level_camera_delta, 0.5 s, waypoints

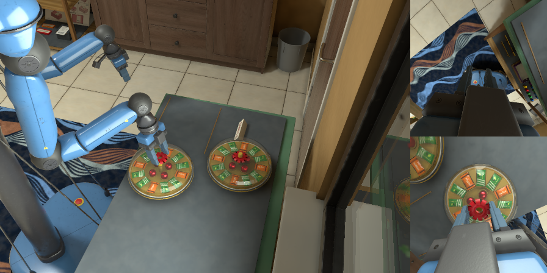R -153 1075 876, 21 97 -15, -56 -1 -83, 48. L -338 1090 1332, 19 98 9, 51 -2 -86, 30. Base. Camera 1211, 0 74 67, 100 0 0

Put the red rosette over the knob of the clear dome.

R497516502500500500498 L500500500 B500500500
